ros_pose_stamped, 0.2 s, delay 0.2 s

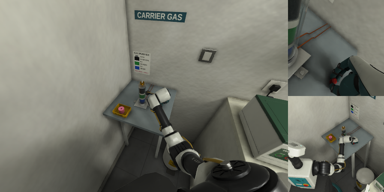R 537 -400 16, 0 0 -100, 71 -70 0, 9, tips 15 33 124, 24 57 125, 6 57 125, -10 40 66, -21 39 59. Base. Head -25 40. Camera 83 -40 618, 67 -32 -67, -42 -91 1
pose: {position: {x: 0.5374, y: -0.4004, z: 0.0165}, orientation: {x: 0.922, y: 0.386, z: 0.001, w: 0.000}}
gripper: {position: 0.0091}
thumb: {thumb_x: 0.0148, thumb_y: 0.0330, thumb_z: 0.1239}
index: {index_x: 0.0239, index_y: 0.0571, index_z: 0.1254}
middle: {middle_x: 0.0064, middle_y: 0.0571, middle_z: 0.1248}
ring: {ring_x: -0.0098, ring_y: 0.0404, ring_z: 0.0656}
little: {little_x: -0.0213, little_y: 0.0394, little_z: 0.0594}
base: {forward: 0.0000, left: 0.0000, turn_left: 0.000}
head: {pan: -0.433, tilt: 0.704}

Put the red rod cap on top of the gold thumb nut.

pose: {position: {x: 0.5391, y: -0.3983, z: 0.0422}, orientation: {x: 0.922, y: 0.387, z: 0.001, w: 0.000}}
gripper: {position: 0.0000}
thumb: {thumb_x: 0.0168, thumb_y: 0.0474, thumb_z: 0.1195}
index: {index_x: 0.0226, index_y: 0.0494, index_z: 0.1227}
middle: {middle_x: 0.0063, middle_y: 0.0520, middle_z: 0.1228}
ring: {ring_x: -0.0097, ring_y: 0.0403, ring_z: 0.0604}
little: {little_x: -0.0205, little_y: 0.0395, little_z: 0.0553}
base: {forward: 0.0003, left: 0.0001, turn_left: 0.000}
head: {pan: -0.432, tilt: 0.704}
